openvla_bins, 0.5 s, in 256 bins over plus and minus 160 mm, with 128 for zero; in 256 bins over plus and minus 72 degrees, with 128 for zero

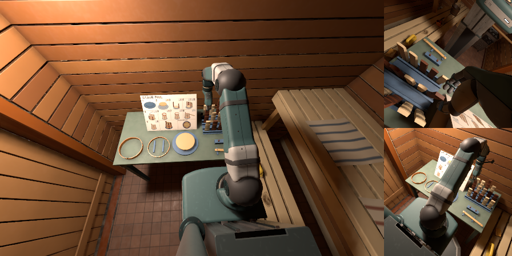R 120 -168 934, 6 19 98, -3 98 -19, 31, tips 15 24 124, 24 70 126, 7 70 126. Base. Head -4 58. Camera 1744, 0 -53 -85

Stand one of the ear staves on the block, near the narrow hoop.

127 132 135 128 128 128 82 128 128 128 128 128 128 128 128 128 128 128 128 128 128
